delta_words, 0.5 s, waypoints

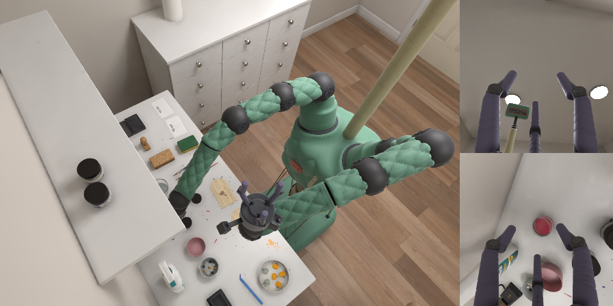R -227 1229 315, -35 89 -28, -18 23 96, 75. L 94 583 234, 0 -100 0, 0 0 -100, 75. Camera 1312, 3 87 50, 100 -4 0

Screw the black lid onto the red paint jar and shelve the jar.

R left 12 down 58 near 7 tipaway 0 L right 0
